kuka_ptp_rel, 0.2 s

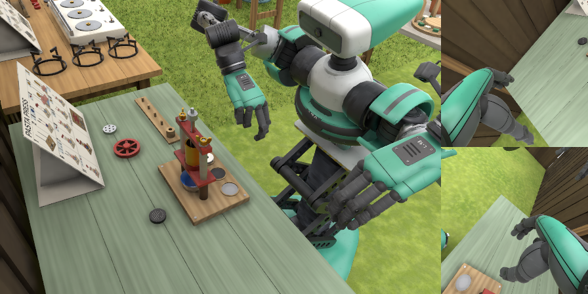R joints 129 32 -86 99 129 -69 -23, 425 46 1077, 0 1 -100, -5 100 1, 63, tips 15 8 125, 23 86 126, 7 86 126, -10 40 66, -22 39 60. L joints 104 66 -28 90 86 -115 4, 459 398 1185, 0 0 -100, -95 30 0, 96, tips 15 12 123, 21 -106 124, 4 -106 125, -13 -107 122, -28 -104 102. Torso joints 157. Base. Camera 836 561 1592, -40 -63 -67, -86 51 3

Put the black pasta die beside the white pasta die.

R: PTP_REL {A1 -1.26, A2 -5.40, A3 -0.79, A4 -12.21, A5 0.35, A6 -3.06, A7 -5.13}
R: GRIP(63.5)
L: PTP_REL {A1 -0.51, A2 0.22, A3 0.00, A4 0.16, A5 0.10, A6 0.34, A7 -0.05}
SET_torso({t1 1.4})
